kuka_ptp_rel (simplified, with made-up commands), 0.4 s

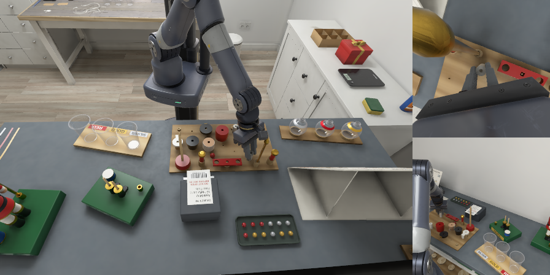R joints -53 47 81 1 32 -2, 400 456 45, 20 28 -94, 81 -58 0, 21. Torso joints 511. Base. Camera 839 378 667, -59 -13 -79, -25 97 3

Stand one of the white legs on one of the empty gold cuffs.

PTP_REL {A1 0.08, A2 -3.15, A3 -0.75, A4 -0.01, A5 3.89, A6 -0.04}
GRIP(0.0)
